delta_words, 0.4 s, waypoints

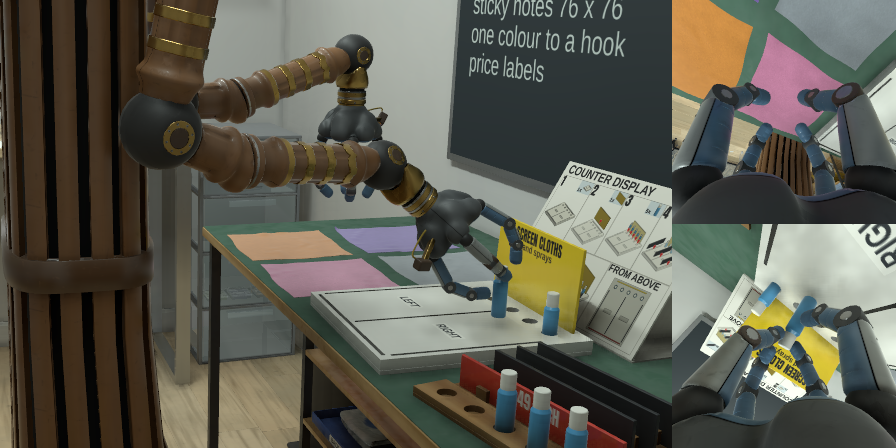R 299 425 1531, 76 64 13, -16 0 99, 17, tips 0 -12 180, 45 0 179, 0 25 181, -32 0 179. L 40 370 1926, 0 100 0, 100 0 9, 60, tips 0 40 179, 40 0 179, 0 -40 179, -40 0 179. Base. Camera 548, 1 23 97, 100 -4 0

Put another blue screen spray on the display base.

R right 35 away 15 tipaway 0 close 15t500503499i500500500m500496498r500500500 L right 0 tipaway 0 open 1i500500500m500500500r500500500 B500500500
